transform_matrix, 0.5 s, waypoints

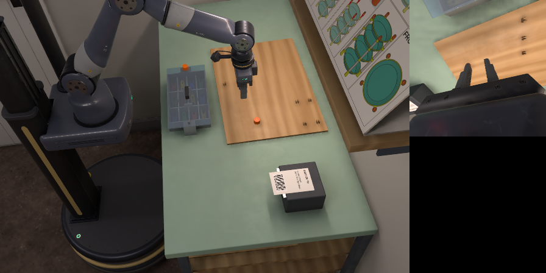R 580 -63 957, 0 1 -100, 1 100 1, 32. Base. Camera 458 -1029 1922, -1 63 -77, 99 -8 -8
matrix: -1.000 0.006 0.000 0.580 0.006 1.000 0.014 -0.063 0.000 0.014 -1.000 0.957; gripper: 0.032
base: 0.000 0.000 0.000

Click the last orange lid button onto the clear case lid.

matrix: -1.000 -0.001 0.005 0.626 -0.001 1.000 0.005 -0.115 -0.005 0.005 -1.000 0.903
